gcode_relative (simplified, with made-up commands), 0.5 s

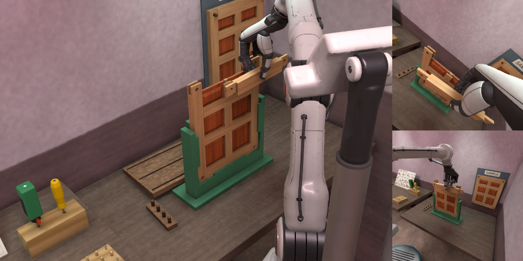R 425 -464 450, -10 4 -99, 98 -15 -11, 18, tips 23 48 178, 31 88 177, 6 86 175, -14 57 94, -31 55 85. Base. Camera -205 745 1133, 49 -67 -55, -83 -56 -5

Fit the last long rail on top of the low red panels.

G91 G1 X83.1 Y29.3 Z49.8 A0.5 B1.3 C0.1 S2.9
